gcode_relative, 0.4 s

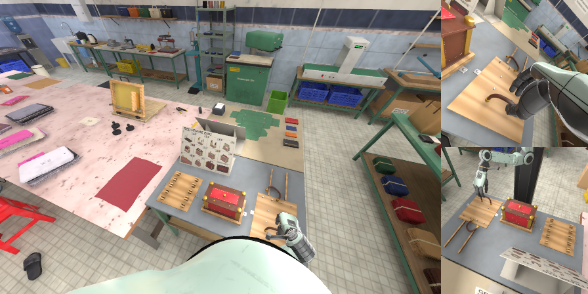R 432 -157 107, 0 0 -100, 100 3 0, 32, tips 20 31 149, 31 81 150, 8 81 150, -14 49 79. Base. Head 23 46. Camera 104 31 940, 64 27 -72, 39 -92 0

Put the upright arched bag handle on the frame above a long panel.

G91 G1 X0.4 Y1.4 Z-22.0 A0.0 B0.0 C0.0 S21.7
M100 (thumb) 0.2 4.9 0.0
M100 (index) 0.0 -4.3 0.0
M100 (middle) 0.0 -6.6 0.0
